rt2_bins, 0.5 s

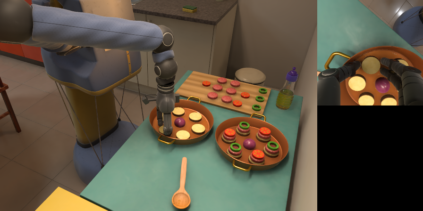R 643 -239 26, 0 0 -100, -71 70 0, 53, tips 0 -37 177, 15 38 178, -15 39 178. Base. Camera 1136 -894 729, -51 63 -59, 78 62 0

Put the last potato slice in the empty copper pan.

0 128 128 136 128 128 128 163 128 128 128 128 128 128 128 128 128 128 128 128
